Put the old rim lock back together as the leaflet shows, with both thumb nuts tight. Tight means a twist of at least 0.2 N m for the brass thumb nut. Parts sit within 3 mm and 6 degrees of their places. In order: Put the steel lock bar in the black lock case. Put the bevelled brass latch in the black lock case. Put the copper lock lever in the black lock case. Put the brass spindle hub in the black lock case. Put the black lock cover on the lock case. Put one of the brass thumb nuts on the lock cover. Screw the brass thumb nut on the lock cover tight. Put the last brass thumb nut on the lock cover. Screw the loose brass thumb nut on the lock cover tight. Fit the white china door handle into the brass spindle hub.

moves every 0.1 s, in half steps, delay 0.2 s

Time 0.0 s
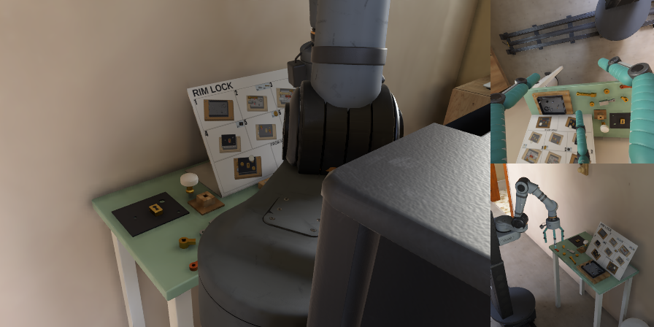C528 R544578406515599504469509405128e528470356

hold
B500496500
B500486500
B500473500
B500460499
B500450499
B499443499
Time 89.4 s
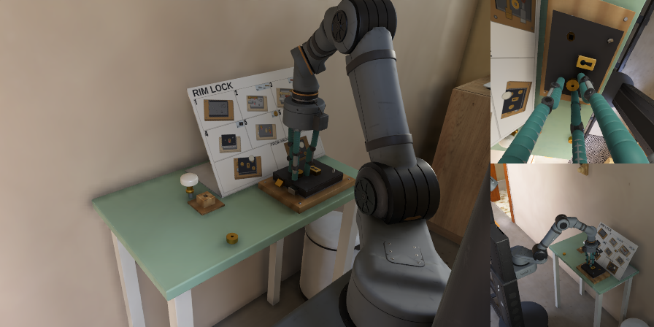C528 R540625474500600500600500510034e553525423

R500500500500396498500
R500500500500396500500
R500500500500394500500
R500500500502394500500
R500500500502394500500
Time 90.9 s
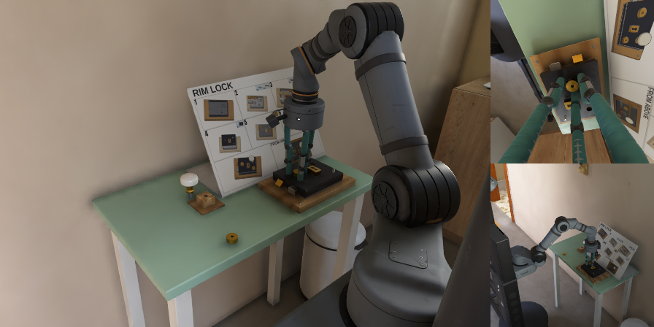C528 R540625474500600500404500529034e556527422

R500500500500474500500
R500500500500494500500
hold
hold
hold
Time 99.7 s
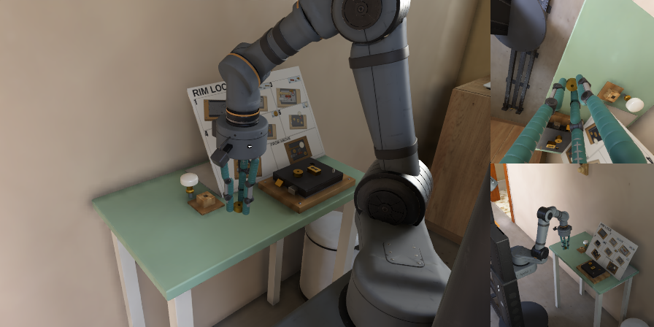C528 R502616424497600506406499467025e546514392

R570498563526438500500
R570498563526438498500
R570498563524440494500
R568500562523440489500
R568500564517440485500
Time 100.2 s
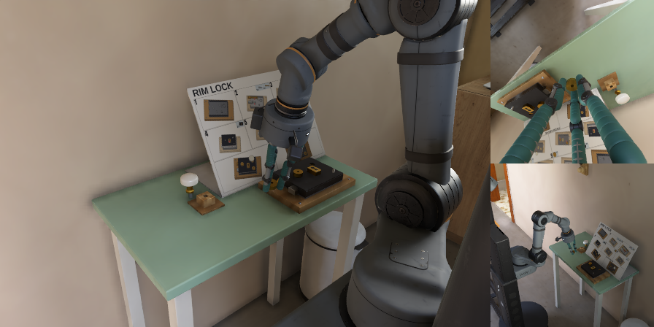C528 R522614441487596523439511421025e564512387

R568502564509442483500
R564504562499444480500
R560504560493444478500
R556506560491444477500
R556506558491446479500
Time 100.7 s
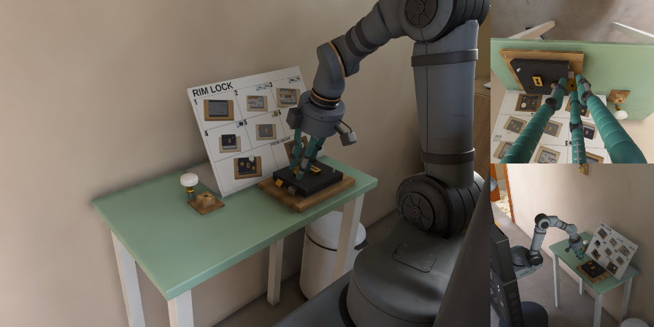C528 R540614458487597523492522403025e571514392

R556506558489446481500
R556506558489446483500
R555512556489448487500
R549514549489454489500
R534518534493468492500
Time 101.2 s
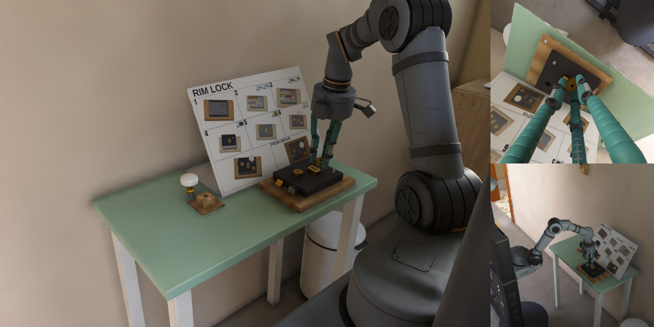C528 R556616474496600507544508411025e570522412

R519522521496480494500
R507516508
R502508502
R500504500
R500502500500498500500
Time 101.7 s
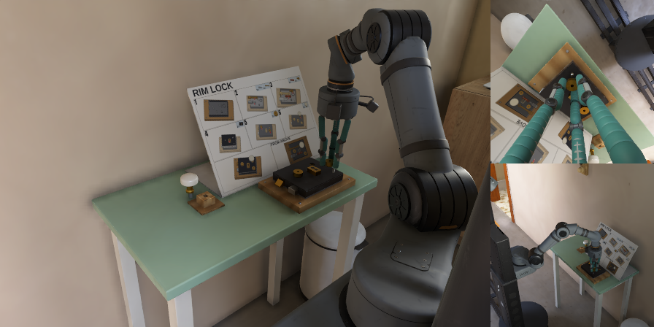C528 R562621480500600500563500422025e570530424

hold
hold
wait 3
R502500500
R508500501
R512500499
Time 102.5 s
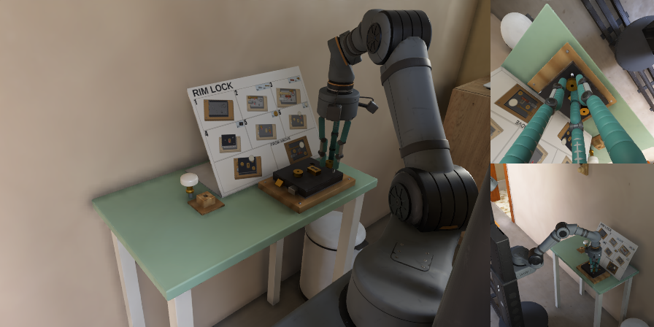C528 R562621480500600500563500423025e570530424

R512500499
R510500499
R508502501
R504502500
R502504500
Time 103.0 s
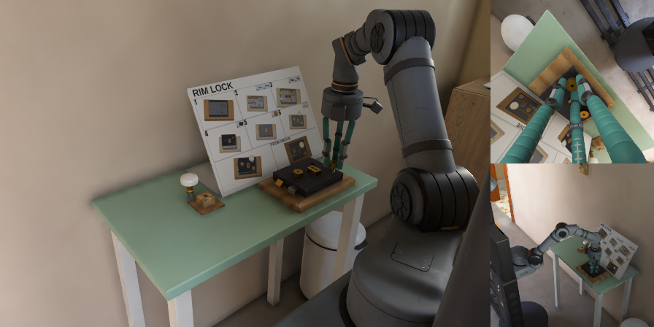C528 R565622480500600500563500423025e571530424

R500506500
R500508500
R500510500
R500510500
R500508500
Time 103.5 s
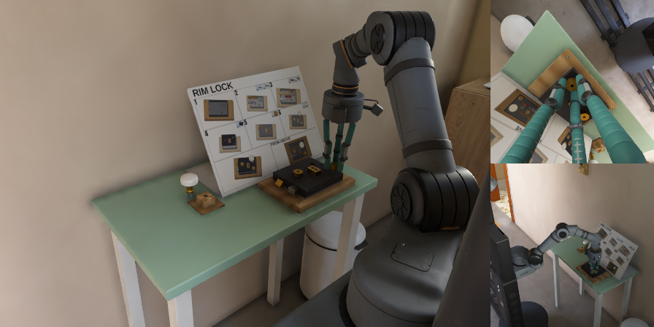C528 R566623480500600500563500423025e572530425

R500506500
hold
hold
R500502500502546500500
R500502500502592502500e506502498
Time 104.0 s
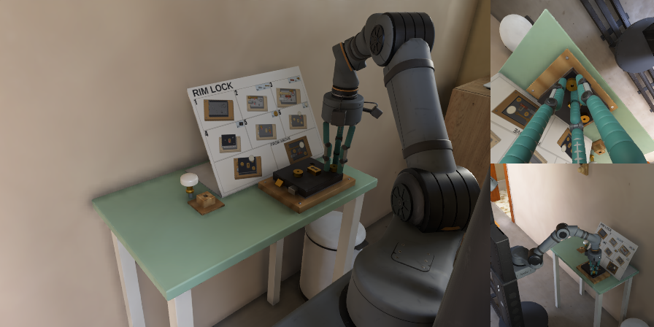C528 R566625480500600500563500423025e572531425

R500502500500608502500
R500502500500608502500
R500502500500608502500
R500502500500610502500
R500502500500610502500
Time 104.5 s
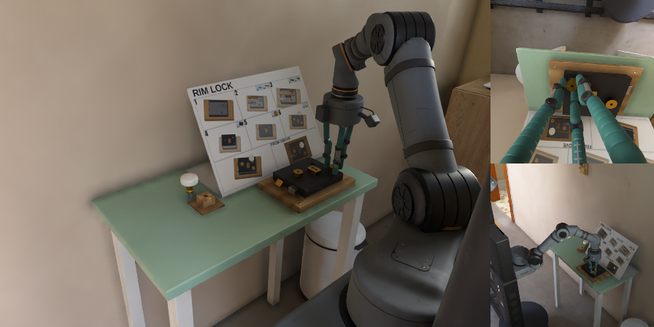C528 R566625480500600500482501402025e572531425

R500502500500608502500
R500502500500608502500
R500502500500610502500
R500502500500608502500e504500498
R500502500500608502500
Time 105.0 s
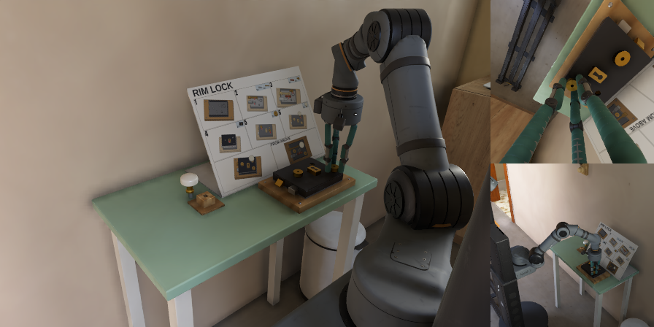C528 R566625480501600500406501465025e570529425

R500502500502610502500
R500502500502608502500
R500502500500608502500
R500502500500610502500
R500502500500608502500
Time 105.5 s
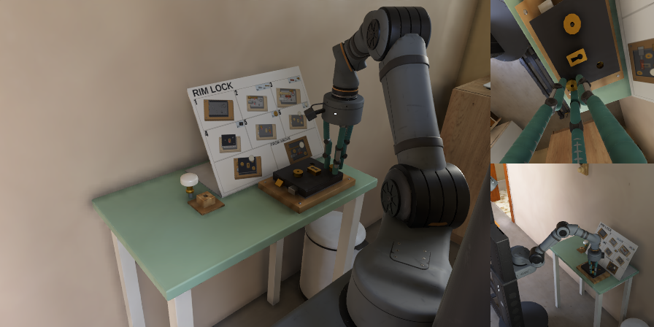C528 R566625480500600500422500563025e570529425

R500502500500608502500
R500502500500608502500e500502502
R500502500500608502500
R500502500500608502500
R500502500498610502500
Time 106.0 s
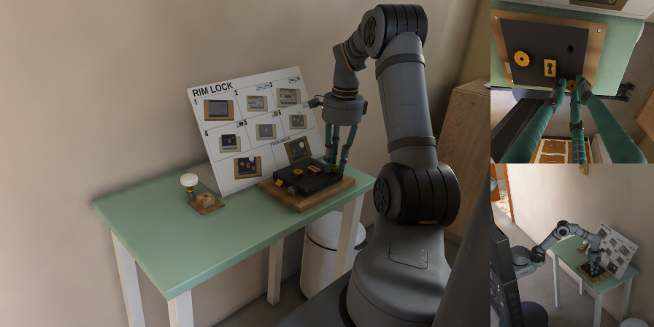C528 R566625480500600501515499599025e568528426

R500502500498610502500
R500502500500608500500
R500502500500608500500
R500502500500604502500e500500502
R500502500500576502500
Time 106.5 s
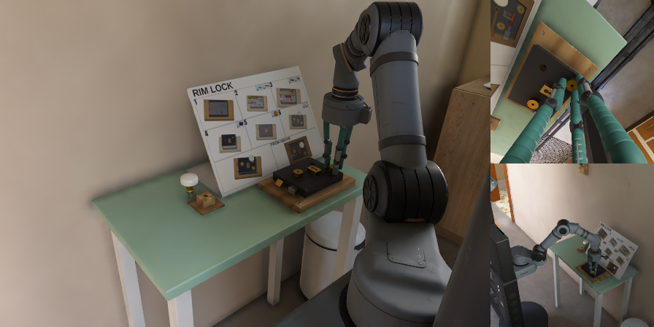C528 R566625480500600500593500538025e566527426

R500502500500544502510
R500502500500524500508
R500500502500512500500
hold
R500500500
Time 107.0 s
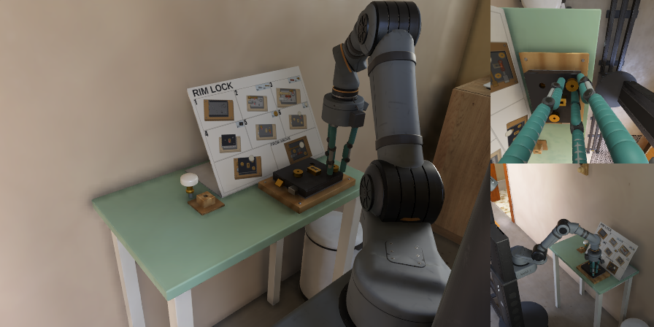C528 R566625480500600500599500486033e566527426

hold
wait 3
R500500500500454500500
R500500500500408500500
R500500500500394498500
R500500500500392498500
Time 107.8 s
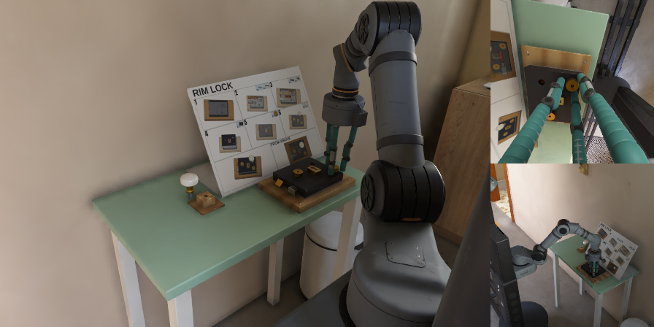C528 R565625480500600500600500509033e566527426

R498500500500392500500
R502500500500392500500
R502500500500394500500
R500500500500392500500e512506497
R498500500500392500500
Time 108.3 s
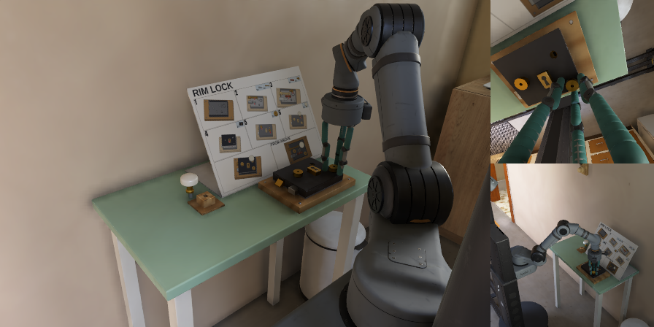C528 R566625480500600500543500590033e567527426

R502500500500392500500
R500500500502392500500
R500500500502394500500
R500500500500394500500
R500500500500392500500
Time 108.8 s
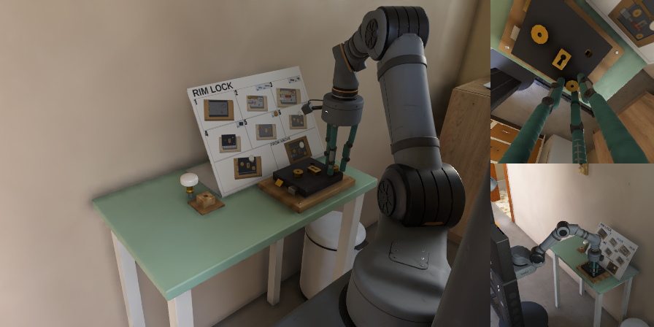C528 R566625480500600500445500584033e569528425

R500500500500392500500
R500500500500392498500
R500500500500392498500
R500500500500392500500
R500500500500394500500e510508499
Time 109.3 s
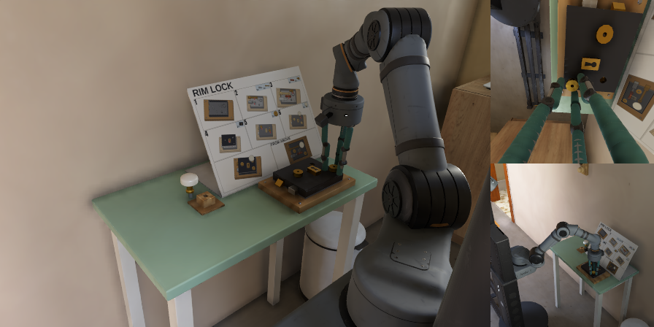C528 R566625480500600500400500496033e570529425

R500500500500392500500
R500500500500392500500
R498500500500394500500
R498500500500392498500
R502500500500392498500
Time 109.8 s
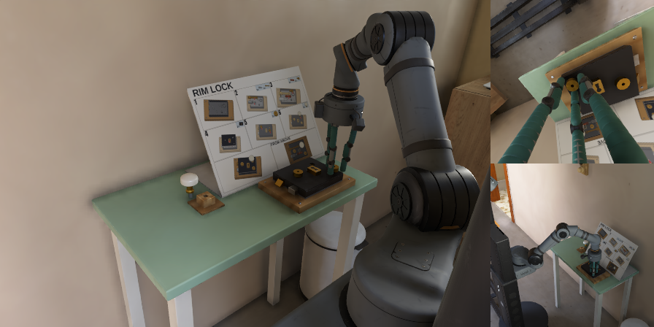C528 R565625480500600500452500412033e572530425

R502500500500392500500
R500500500500392500500
R500500500500392500500
R500500500500400500481
R500500500500436500500
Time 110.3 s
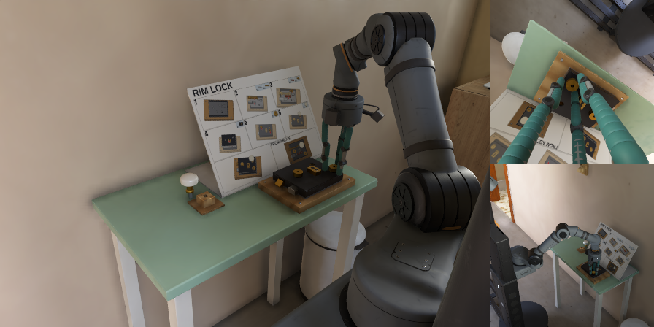C528 R566625480500600500551500414033e572531425

R500500500502472500500
hold
hold
R500500500498546500500e502506502
R500500500498592500500
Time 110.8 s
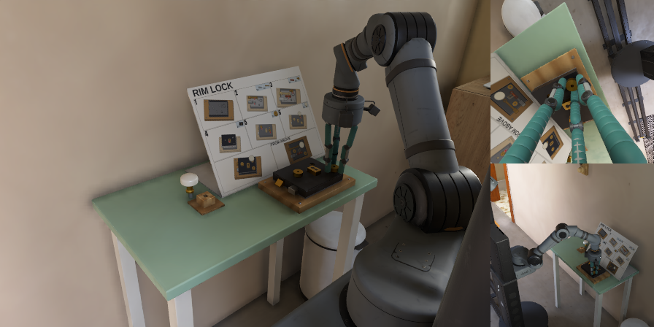C528 R566625480500600501581501441026e572531425

R500500500500608500500
R500500500500610500500
R500500500500610502500
R500500500500608502500
R500500500500608502500
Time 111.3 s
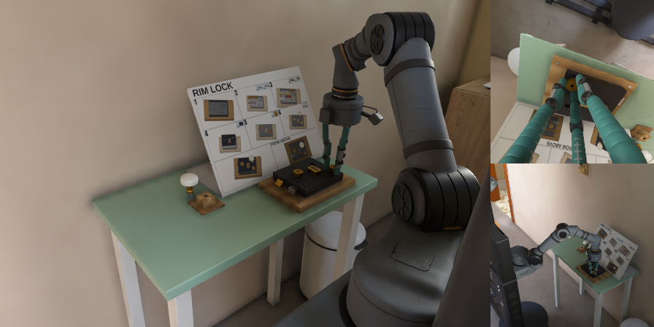C528 R566625480500600500508500400025e572531425

R500500500500608502500e502500500
R500500500500608502500
R500500500500610502500
R500500500500610502500
R500500500500608502500
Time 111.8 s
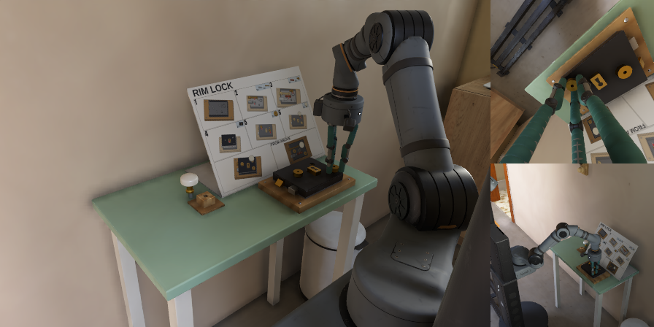C528 R566625480500600500418500442025e571530425

R500500500500608502500
R500500500500608500500e502502500
R500500500500608500500
R500500500500608502500
R500500500500610502500
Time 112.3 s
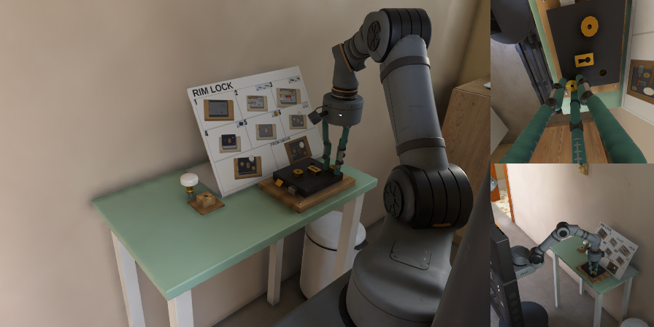C528 R566625480500600500409500541025e570529425

R500502500500610502500
R500500500500608502500
R500500500500608502500
R500500500500608500500
R500500500500608500500
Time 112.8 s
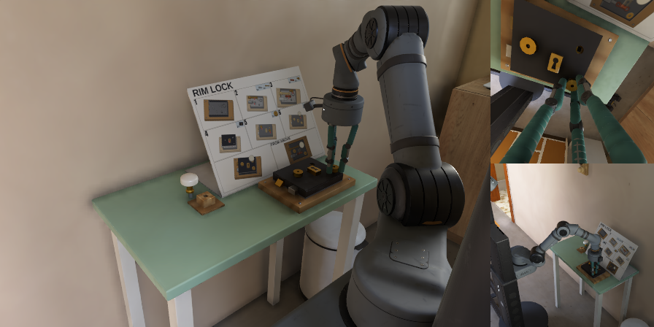C528 R566625480500600500489500599025e569528426

R500500500500610502500
R500502500500610502500e498500502
R500502500500608500500
R500500500500608500500
R500500500500604502500
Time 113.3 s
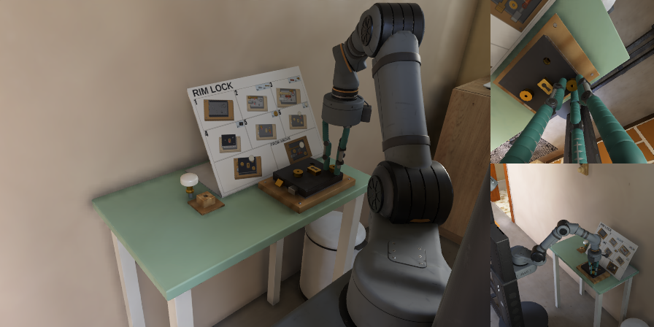C528 R566625480500600500580500560025e567527426

R500502500500592502510
R500500500500560500508
R500500500500526500500
hold
hold
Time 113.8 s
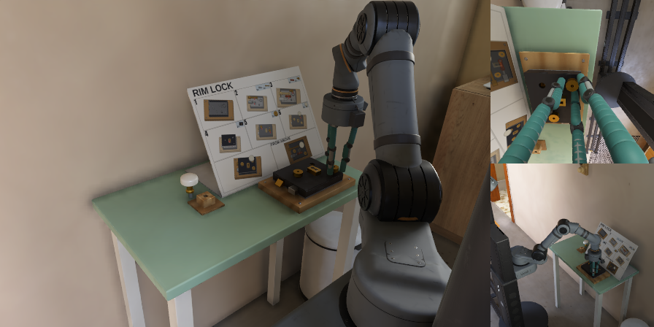C528 R566625480500600500599500487033e565526426

hold
hold
R500500500500454500500
R500500500500408500500e514506501
R500500500500394500500
R502500500500394500500
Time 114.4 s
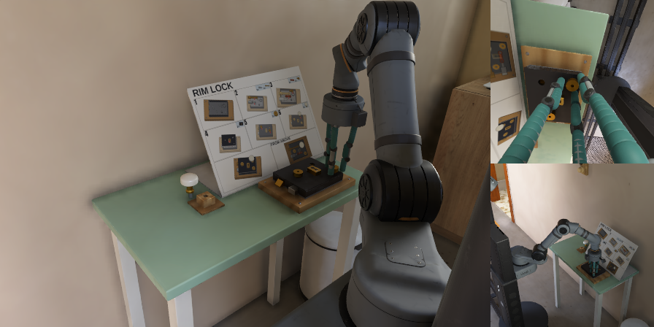C528 R565625480500600500600500510033e565527426

R498500502500392500500
R498500502500392500500
R502500500500392500500
R502500498502392500500
R500500500502392500500
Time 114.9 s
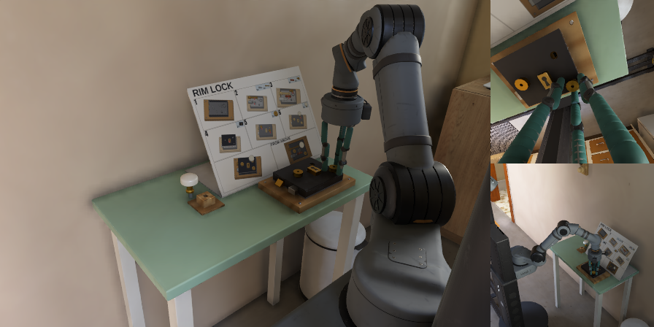C528 R565625480500600500544500590033e568528426

R498500500500392500500
R500500500500392498500
R502500500500392500500e510506497
R500500500500392500500
R500500500500394500500
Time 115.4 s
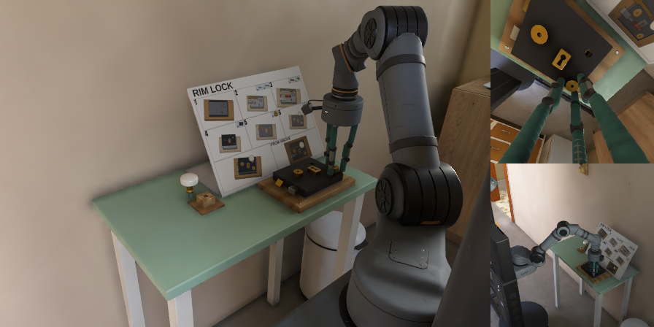C528 R565625480500600500445500583033e569528426

R498500500500394500500
R500500500500392500500
R502500500500392500500
R500500500500392500500
R500500500500392500500
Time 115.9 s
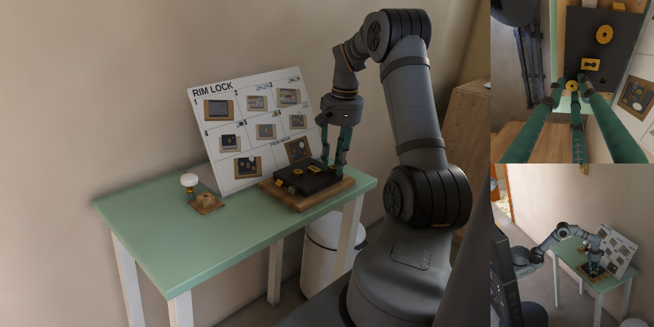C528 R566625480500600500400500496033e570529426

R500500500500392500500
R500500500500394500500e508508499
R500500500500394500500
R500500500502392500500
R500502500502392500500
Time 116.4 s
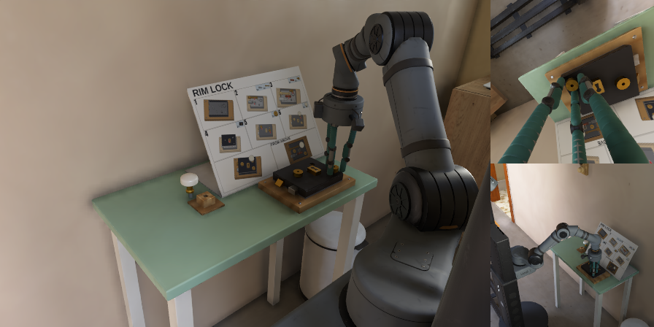C528 R566625480500600500452500412033e571531425

R500500500500392498500
R500500500500392498500
R498500500500392500500
R500500500500400500481
R500500500500436500500
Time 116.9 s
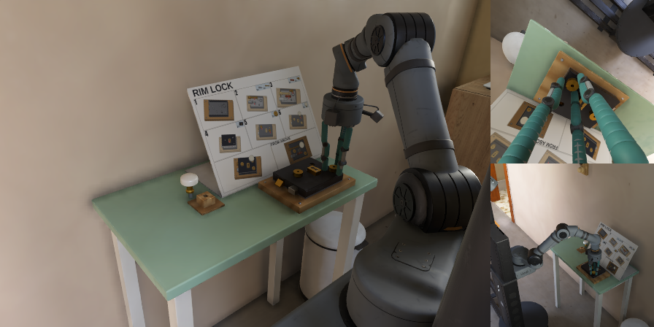C528 R565625480500600500551500414033e572531425

R500500500500472500500
hold
hold
hold
hold
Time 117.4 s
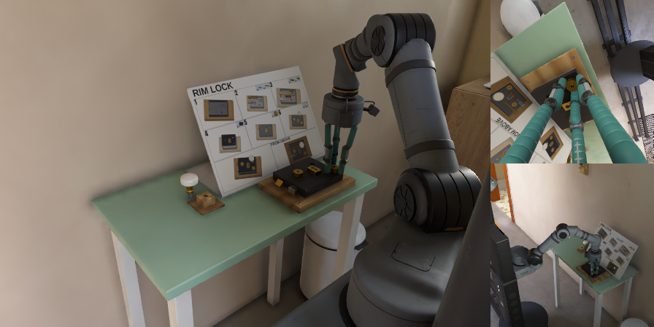C528 R566625480500600500581500441026e572531425

R500500500500546500500
R500500500500592500500e502502498
R500500500500608500500
R500500500500608500500
R500500500500608500500
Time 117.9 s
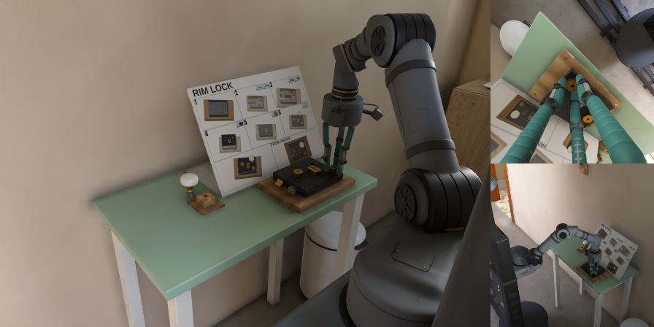C528 R566625480500600500547500412025e572531425

R500500500500608502500
R500500500500608502500
R500500500500610502500
R500500500500610502500
R500500500500608502500e502502500
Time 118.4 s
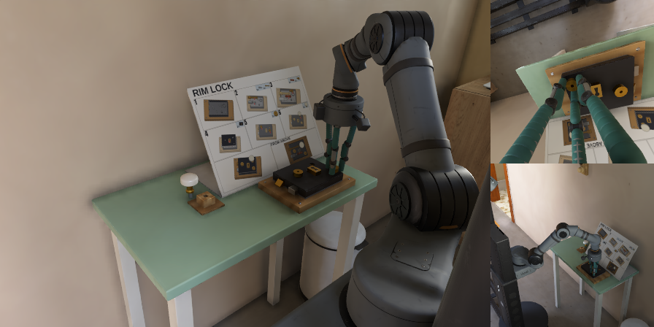C528 R566625480500600500448500414025e571530425

R500500500500608500500
R500500500500608502500
R500500500500608502500
R500500500500608500500
R500500500500610500500
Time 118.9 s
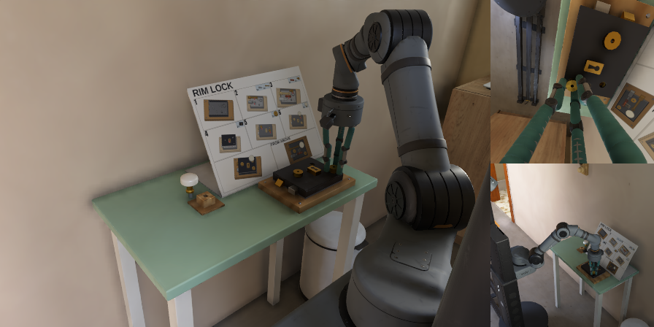C528 R566625480500600500400500501025e571530425

R500500500500610502500
R500500500500608502500e502500502
R500500500500608502500
R500500500500608502500
R500500500498608500500
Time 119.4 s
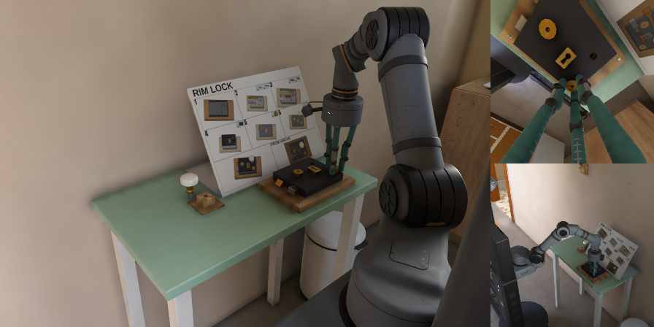C528 R566625480500600500450500587025e569529426

R500500500498610500500
R500500500500608500500
R500500500500608500500
R500500500500610500500e500500500
R500500500500608500500
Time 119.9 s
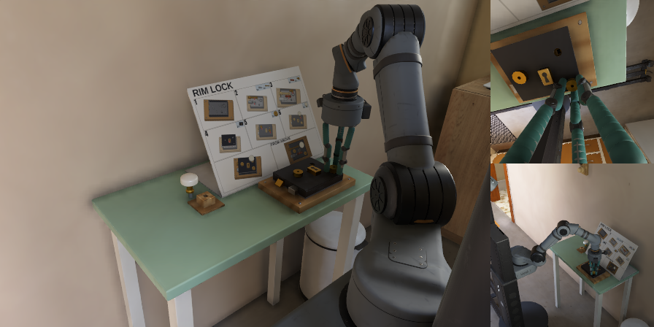C528 R566626480500600500549500587025e568528426

R500500500500606500500
R500500500500604500500
R500500500500594502510
R500500500500560502509
R500500500500526500500
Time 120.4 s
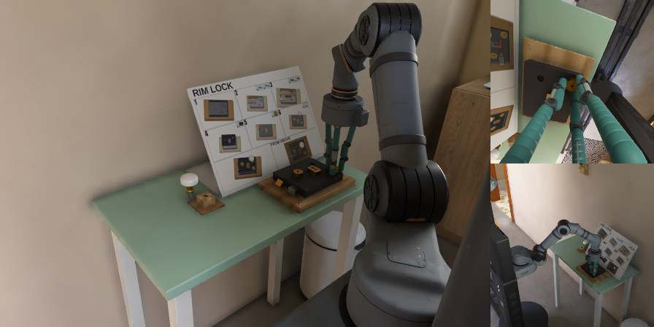C528 R566626480500600500600500505025e566527426

hold
hold
hold
hold
R500500500500454500500
R500500500500408500500
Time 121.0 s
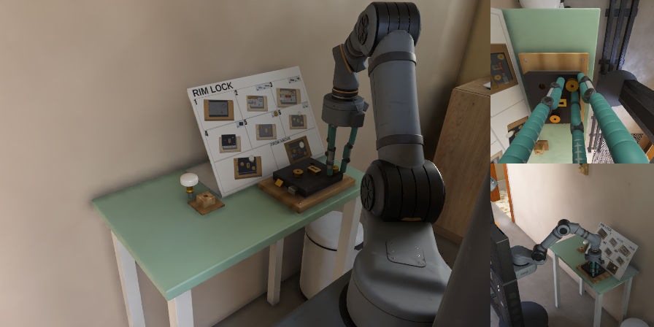C528 R566626480500600500599500485034e566527426

R500500500500392500500
R500500500500392500500
R500500500502392500500
R500500500502390500500e512506497
R500500500500390500500
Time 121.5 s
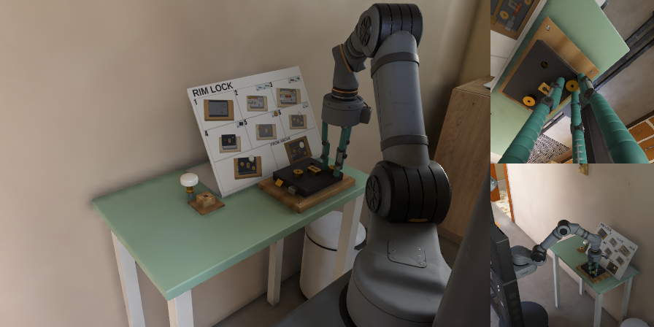C528 R566626480500600500576500565034e567527426

R500500500500392500500
R500500500500392500500
R500500500500392500500
R500500500500390500500
R500500500500390500500
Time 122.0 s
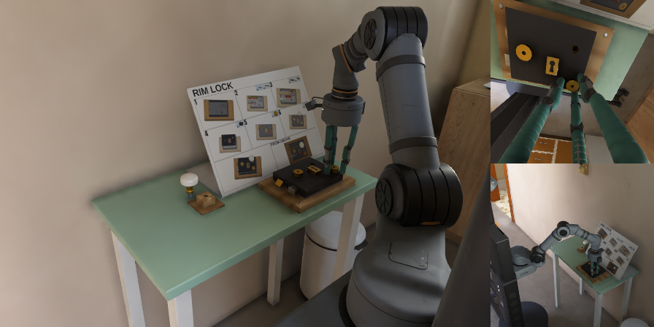C528 R565626480500600500482500598034e569529426

R500500500500392500500
R500500500502392500500
R502500500502392500500
R500500500500400500480
R500500500500434500500e508506501
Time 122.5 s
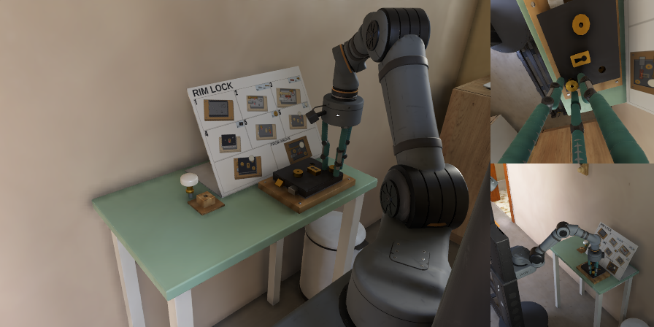C528 R566626480500600500406500534034e570529426

R500500500500472500500
hold
hold
R500500500500546500500
R500500500498592500500
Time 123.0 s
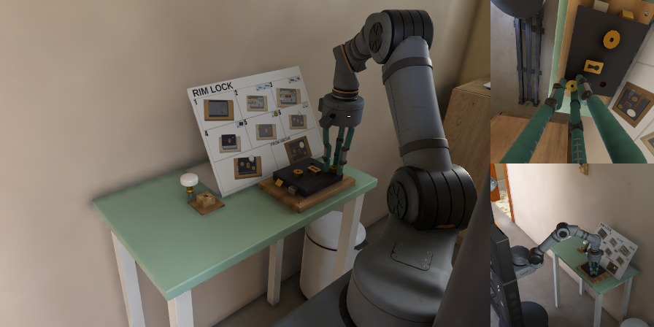C528 R566626480500600500400500493025e571530425

R500500500498608500500
R500500500500608500500
R500500500500608500500
R500500500500604500500
R500500500500586500500e502500498
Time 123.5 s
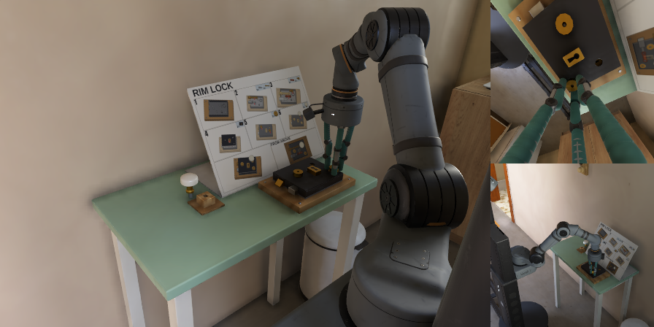C528 R566626480500600500430500571025e570529426

R500500500500564500500
R500500500500554500500
R500500500500552500500
R500500500500552500500
R500500500500552500500
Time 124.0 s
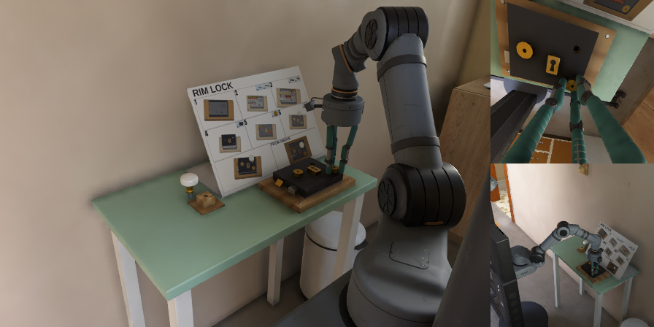C528 R566626480500600500493500600025e569529426

R500500500500552500500
R500500500500552502500
R500500500500552502500
R500500500500550500500
R500500500500538500500
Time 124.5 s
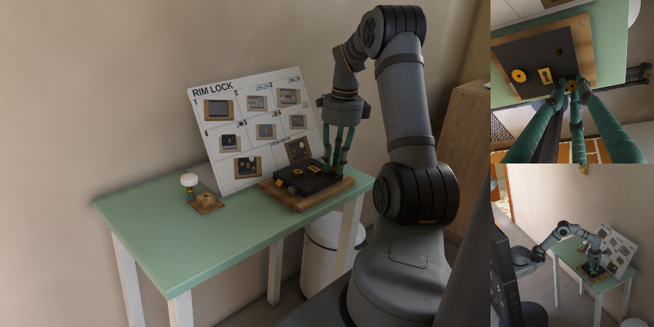C528 R566626480500600500541500591025e568528426

R500500500500488500500
hold
hold
hold
hold
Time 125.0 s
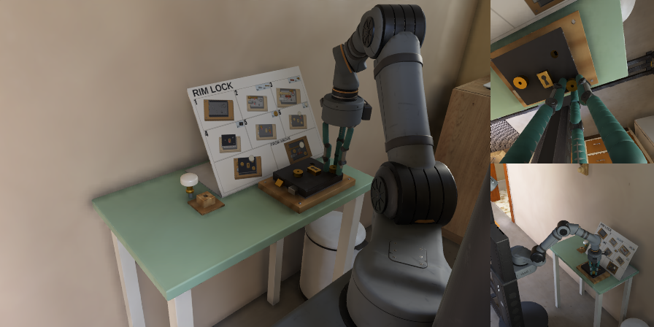C528 R566626480500600500549500587025e568528426

R500500500500498500510
hold
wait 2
R500494500
R500474500
R494452498500494500531
